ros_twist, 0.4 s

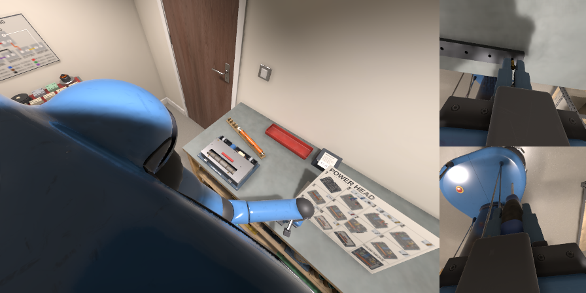R 139 -219 798, 0 0 -100, -9 -100 0, 30. L 403 -81 874, 0 0 -100, 1 -100 0, 8. Base. Head 44 56. Camera 82 50 1728, 40 39 -83, 69 -72 0

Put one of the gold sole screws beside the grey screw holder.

right_twist: {linear: {x: 0.000, y: 0.000, z: 0.000}, angular: {x: 0.00, y: 0.00, z: 0.00}}
right_gripper: {position: 0.000}
left_twist: {linear: {x: -0.008, y: 0.000, z: -0.037}, angular: {x: 0.00, y: 0.00, z: 0.00}}
left_gripper: {position: 0.000}
cmd_vel: {linear: {x: 0.000, y: 0.000}, angular: {z: 0.000}}
head: {pan: 0.00, tilt: 0.00}
